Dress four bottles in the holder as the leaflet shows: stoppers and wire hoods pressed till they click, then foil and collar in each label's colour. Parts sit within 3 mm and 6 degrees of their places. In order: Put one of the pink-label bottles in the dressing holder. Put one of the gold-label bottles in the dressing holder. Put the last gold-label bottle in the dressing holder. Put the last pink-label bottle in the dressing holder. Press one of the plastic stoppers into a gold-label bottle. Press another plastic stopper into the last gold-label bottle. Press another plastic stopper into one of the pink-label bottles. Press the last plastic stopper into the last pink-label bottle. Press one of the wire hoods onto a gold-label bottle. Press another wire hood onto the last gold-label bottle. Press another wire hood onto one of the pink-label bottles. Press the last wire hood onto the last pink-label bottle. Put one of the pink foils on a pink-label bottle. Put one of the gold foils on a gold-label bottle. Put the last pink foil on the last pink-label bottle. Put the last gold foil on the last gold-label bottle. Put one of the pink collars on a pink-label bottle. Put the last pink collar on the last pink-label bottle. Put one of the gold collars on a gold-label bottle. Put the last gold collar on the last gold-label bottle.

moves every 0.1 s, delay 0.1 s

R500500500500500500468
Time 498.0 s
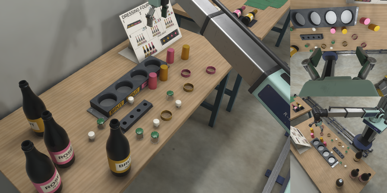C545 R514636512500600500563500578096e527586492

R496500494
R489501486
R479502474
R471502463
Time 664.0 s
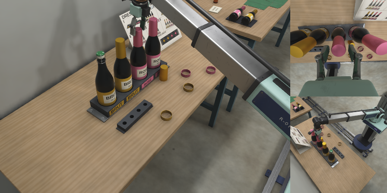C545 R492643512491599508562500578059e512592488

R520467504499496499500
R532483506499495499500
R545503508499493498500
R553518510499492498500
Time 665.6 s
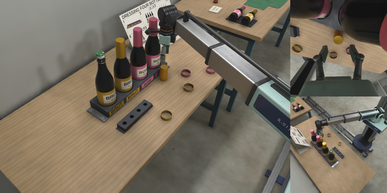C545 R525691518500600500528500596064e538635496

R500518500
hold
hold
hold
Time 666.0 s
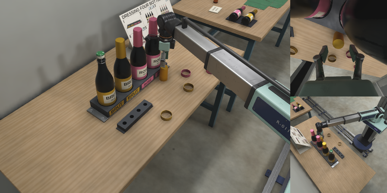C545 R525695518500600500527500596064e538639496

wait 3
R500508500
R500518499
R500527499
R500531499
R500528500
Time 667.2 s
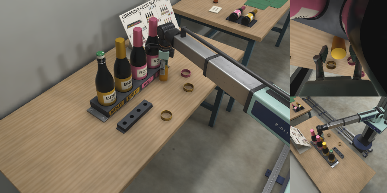C545 R526709517500600500527500596064e538651496

R500500500500500500475
hold
hold
hold
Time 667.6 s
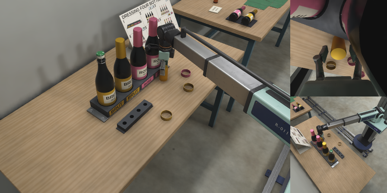C545 R526709517500600500527500596051e538651496

hold
hold
hold
R500500500500500500495
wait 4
R500488500
R500475500500501500500
R500457500500502500500
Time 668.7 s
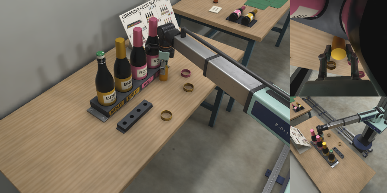C545 R526707517500600500527500596044e538647496

R500446500500504500500
R500438500500504500500
R500435500500505500500
R500433500499505500500
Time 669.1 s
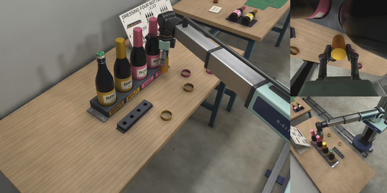C545 R526688517500600500531500595044e538630495

R499433500499505500500
R497433498500505500500
R494433496500505500500
R489434492500505500500
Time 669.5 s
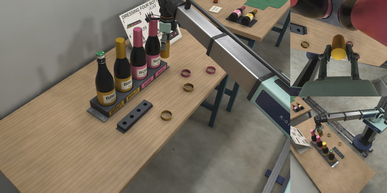C545 R525664517500600500537500593044e537609495

R485436488500505500500
R478441483500505500500
R472445479500506500500
R464451474499506500500
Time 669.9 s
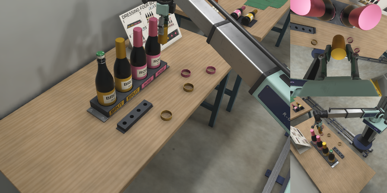C545 R519642513500600500542500591044e531589491

R459458470499506500500
R454466466500505500500
R451473464500505500500
R449481462500505500500
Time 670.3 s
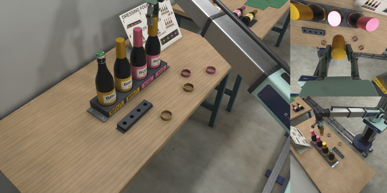C545 R505628502500600500549500587044e517578481

R447486461500506500500
R446490460500506500500
R446492460500505500500
R446494460499505500500
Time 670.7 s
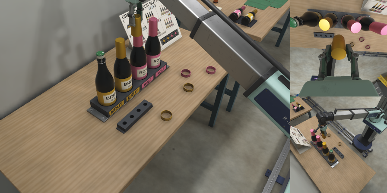C545 R486623488500600501555499584044e500574469

R446494460499505500500
R446494460499505501500
R448495461500504501500
R454500466500504501500
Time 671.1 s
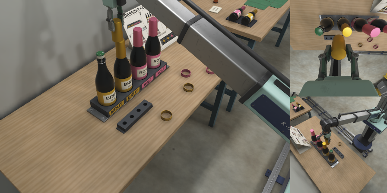C545 R467621474500600500559500580044e483572457

R463505472500503500500
R476512482
R487516490500502500500
R495513497
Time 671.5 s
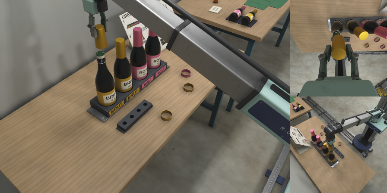C545 R455623465501600500562500578044e473574451

hold
hold
R500501500
hold
